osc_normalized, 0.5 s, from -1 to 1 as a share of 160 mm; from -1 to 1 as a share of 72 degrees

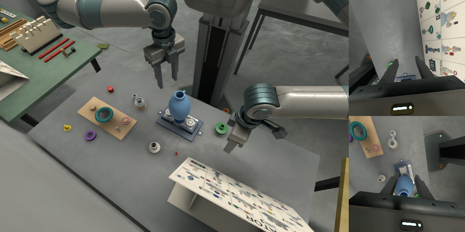R 402 -14 226, 0 0 -100, -93 36 0, 57. L 459 302 121, 0 0 -100, 100 0 0, 60. Base. Camera 767 260 713, -43 -29 -86, -53 85 -2

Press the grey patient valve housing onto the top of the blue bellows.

[0.143, -0.565, -0.453, 0.003, 0.000, 0.016, 0.02, 0.000, 0.000, 0.000, 0.000, 0.000, 0.000, 0.06, 0.000, 0.000, 0.000]
